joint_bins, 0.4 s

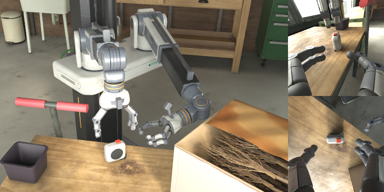R joints 31 105 152 0 -105 -103, 525 -454 1025, 0 0 -100, 31 95 -1, 98, tips 0 -58 145, 12 57 147, -12 57 147. L joints -27 80 239 80 -78 -20, 558 -359 960, -28 -94 -20, -92 32 -21, 48, tips 0 33 129, 12 -32 131, -12 -32 131. Torso joints 611. Camera 1199 -1005 1665, -61 61 -51, 70 71 2

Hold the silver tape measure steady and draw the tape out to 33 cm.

128 129 129 128 127 128 198 128 128 128 128 128 128 128 128 128 128 129 127 128 128 129 98 128 128 128 128 128 128 128 128 128 117
